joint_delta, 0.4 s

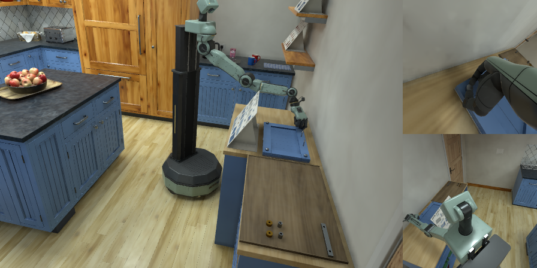R joints -17 56 35 -26 -64 54, 871 177 34, 3 6 -100, 87 -50 0, 6, tips 22 37 129, 24 71 130, 8 54 76, -13 52 67. Torso joints 634. Base. Camera 1509 -1647 912, -57 67 -48, 74 68 6

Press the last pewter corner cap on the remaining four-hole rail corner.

R503486554509464477502t500499500i500501500m500500500r500500500 B500500500
